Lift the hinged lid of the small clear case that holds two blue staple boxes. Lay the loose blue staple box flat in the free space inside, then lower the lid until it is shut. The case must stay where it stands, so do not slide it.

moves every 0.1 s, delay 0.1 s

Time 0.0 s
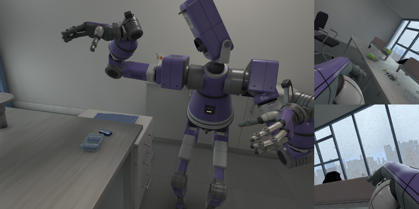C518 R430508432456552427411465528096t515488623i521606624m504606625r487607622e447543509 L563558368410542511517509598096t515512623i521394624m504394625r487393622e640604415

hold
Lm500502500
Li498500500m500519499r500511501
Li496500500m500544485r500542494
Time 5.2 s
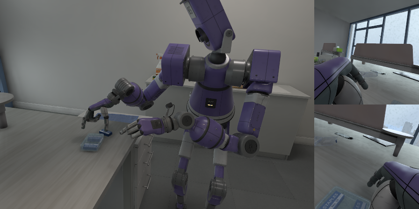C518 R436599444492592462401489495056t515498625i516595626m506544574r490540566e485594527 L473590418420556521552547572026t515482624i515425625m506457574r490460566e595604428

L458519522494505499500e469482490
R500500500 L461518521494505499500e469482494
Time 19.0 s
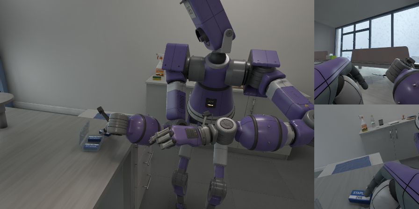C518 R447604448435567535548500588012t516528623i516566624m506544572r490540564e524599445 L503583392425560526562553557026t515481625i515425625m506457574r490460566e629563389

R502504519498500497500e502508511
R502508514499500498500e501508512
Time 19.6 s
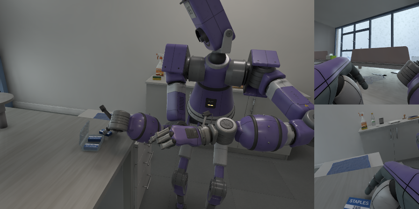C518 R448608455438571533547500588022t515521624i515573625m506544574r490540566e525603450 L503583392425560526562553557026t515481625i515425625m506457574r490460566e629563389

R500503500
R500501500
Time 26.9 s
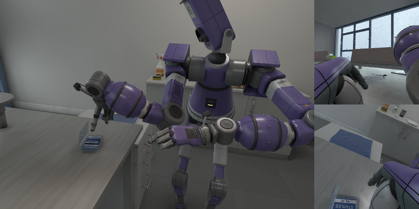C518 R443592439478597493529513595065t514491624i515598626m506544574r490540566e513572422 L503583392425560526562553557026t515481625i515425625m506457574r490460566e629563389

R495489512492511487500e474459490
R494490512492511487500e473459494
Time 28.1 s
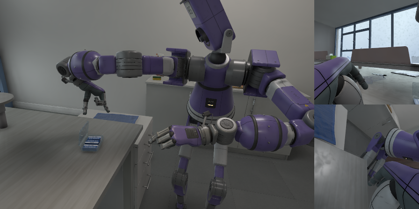C518 R435583455522587456579511560065t514491624i515598626m506544574r490540566e473525432 L503583392425560526562553557026t515481625i515425625m506457574r490460566e629563389

R494512510493510488500e470489537
R497512503494508490500e478495529
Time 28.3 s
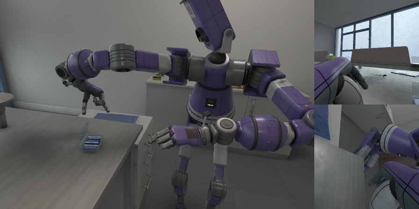C518 R434585457526582449585507553065t514491624i515598626m506544574r490540566e466521440 L503583392425560526562553557026t515481625i515425625m506457574r490460566e629563389

R499512495495507492500e486496522
R501510486497505496500e493495512
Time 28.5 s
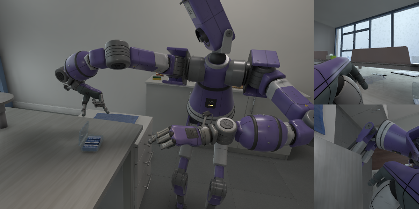C518 R433586458528578445587503549065t514491624i515598626m506544574r490540566e461520447 L503583392425560526562553557026t515481625i515425625m506457574r490460566e629563389

R502508480498502499500e498495504
R502506481e501496500
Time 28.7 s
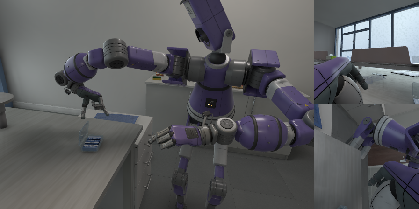C518 R434589455529575440590500544065t514491624i515598626m506544574r490540566e459519450 L503583392425560526562553557026t515481625i515425625m506457574r490460566e629563389

R501504487500500500500e501497500
Re500496502
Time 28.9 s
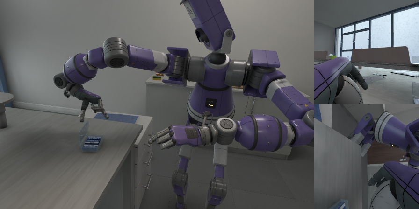C518 R434591451529574440590500544065t514491624i515598626m506544574r490540566e459518450 L503583392425560526562553557026t515481625i515425625m506457574r490460566e629563389

R500500499
hold
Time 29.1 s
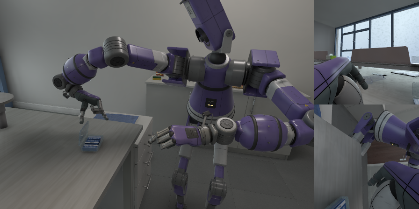C518 R434591449529574440590500544065t514491624i515598626m506544574r490540566e459517450 L503583392425560526562553557026t515481625i515425625m506457574r490460566e629563389

hold
R501498498
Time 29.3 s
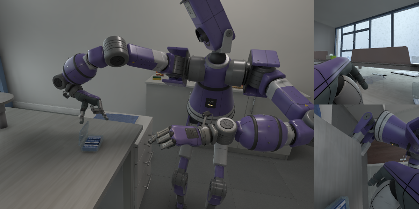C518 R434591449529574440590500544065t514491624i515598626m506544574r490540566e459517450 L503583392425560526562553557026t515481625i515425625m506457574r490460566e629563389

R503497495
R505495491
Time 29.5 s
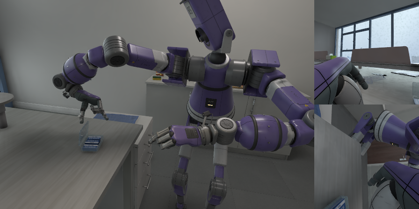C518 R434591449529574440590500544065t514491624i515598626m506544574r490540566e459517450 L503583392425560526562553557026t515481625i515425625m506457574r490460566e629563389

R506494489
R508495490
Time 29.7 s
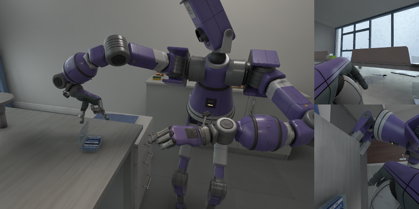C518 R435590447529574440590500544065t514491624i515598626m506544574r490540566e460516449 L503583392425560526562553557026t515481625i515425625m506457574r490460566e629563389

R509498493
R510500496501501500500
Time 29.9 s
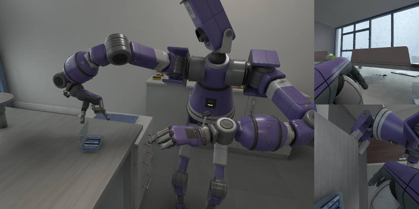C518 R437589445529574440590500544065t514491624i515598626m506544574r490540566e462515447 L503583392425560526562553557026t515481625i515425625m506457574r490460566e629563389

R511502498502501500500
R513503499504500500500
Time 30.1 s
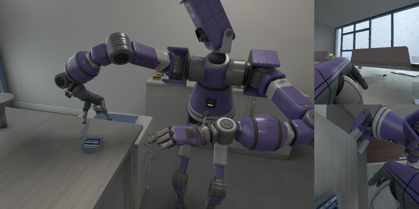C518 R440589444529575440590500543065t514491624i515598626m506544574r490540566e464514445 L503583392425560526562553557026t515481625i515425625m506457574r490460566e629563389

R516504500505500501500
R518506499507500501500e515497485
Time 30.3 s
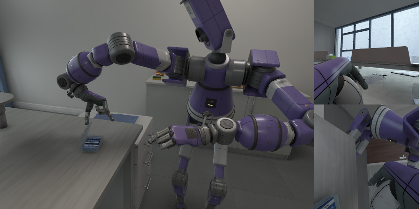C518 R442589444528576442590499543065t514491624i515598626m506544574r490540566e466513443 L503583392425560526562553557026t515481625i515425625m506457574r490460566e629563389

R517509499508499501500e514499486
R516512499509499501500e512504486
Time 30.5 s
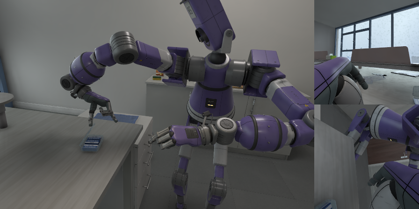C518 R446591444528580447590497543065t514491624i515598626m506544574r490540566e469513440 L503583392425560526562553557026t515481625i515425625m506457574r490460566e629563389

R515513498509500501500
R513515498508500501500
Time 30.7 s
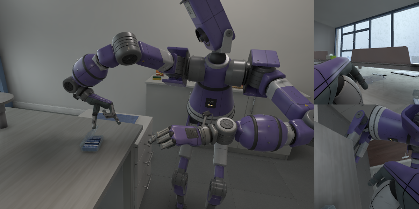C518 R450594444527584452590495543065t514491624i515598626m506544574r490540566e472513437 L503583392425560526562553557026t515481625i515425625m506457574r490460566e629563389

R511516499508500501500
R507516499506500500500
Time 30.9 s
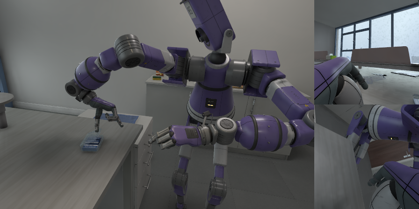C518 R453598444526587457590493542065t514491624i515598626m506544574r490540566e474515433 L503583392425560526562553557026t515481625i515425625m506457574r490460566e629563389

R504513499504500500500
R502511500
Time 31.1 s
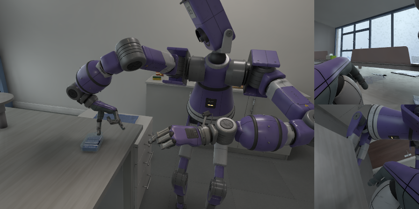C518 R454601443526588461590491542065t514491624i515598626m506544574r490540566e476517431 L503583392425560526562553557026t515481625i515425625m506457574r490460566e629563389

R501509501
R500508501t501500500e498503501
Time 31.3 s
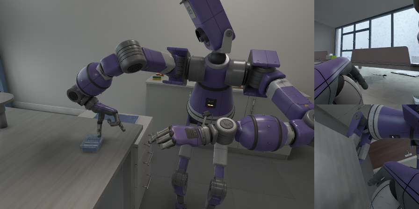C518 R454603444526589462590492542065t513491624i515598626m506544574r490540566e476519431 L503583392425560526562553557026t515481625i515425625m506457574r490460566e629563389

R500508500e497502502
R500508499t505501501
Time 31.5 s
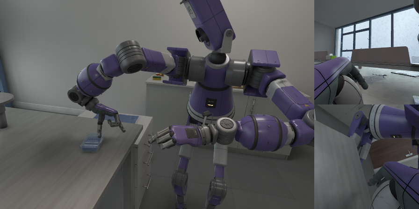C518 R454604444525589461591492542066t511490623i515598626m506544574r490540566e476520431 L503583392425560526562553557026t515481625i515425625m506457574r490460566e629563389

R500507499501500499500t507502501
R500506499t510503502
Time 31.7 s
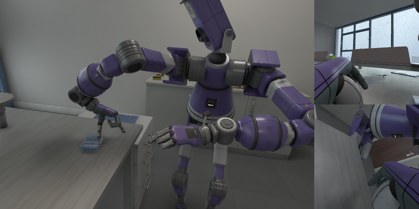C518 R454605444525589461591493542068t508488622i515598626m506544574r490540566e476519431 L503583392425560526562553557026t515481625i515425625m506457574r490460566e629563389

Rt512504502
Rt514505502
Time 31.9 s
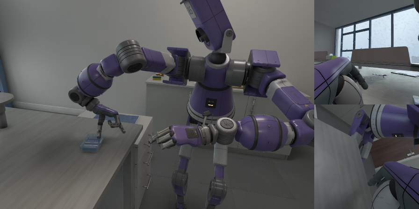C518 R454605444524589461591494542068t508488622i515598626m506544574r490540566e476519431 L503583392424560526562553557026t515481625i515425625m506457574r490460566e629563389

Rt515505502
Rt516506502
R500503499t517507502
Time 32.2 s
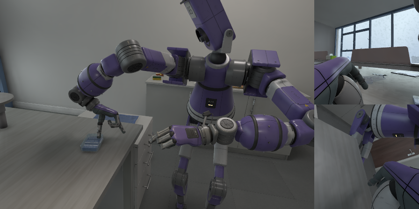C518 R454605444524589461591494542068t509489622i515598626m506544574r490540566e476519431 L503583392424560526562553557026t515481625i515425625m506457574r490460566e629563389

R500500499t518507502
R500496499t518507502
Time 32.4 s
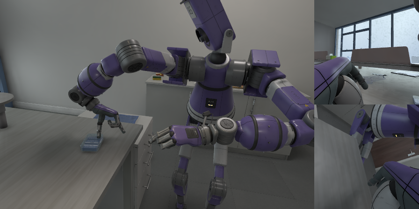C518 R454604443524589461591494542067t511489623i515598626m506544574r490540566e476519431 L503583392425560526562553557026t515481625i515425625m506457574r490460566e629563389

R501491501t516505501
R500486504t512504501
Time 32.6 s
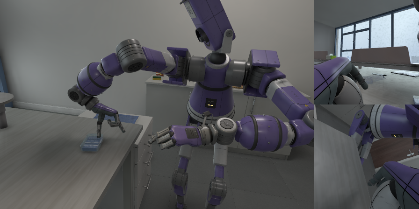C518 R454603443524589461590494542065t519491624i515598626m506544574r490540566e477519430 L503583392425560526562553557026t515481625i515425625m506457574r490460566e629563389

R499482508500500498500t506502500
R498478517498500498500t492498501e494484510
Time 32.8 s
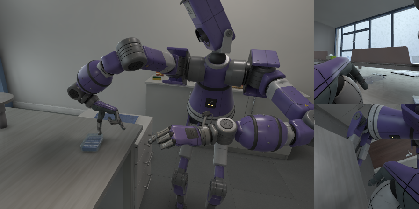C518 R454601444525589462591492542062t527494624i515598626m506544574r490540566e477517431 L503583392425560526562553557026t515481625i515425625m506457574r490460566e629563389

R496476528496500499500t488497500
R495475538494500499500t489494499i500507498
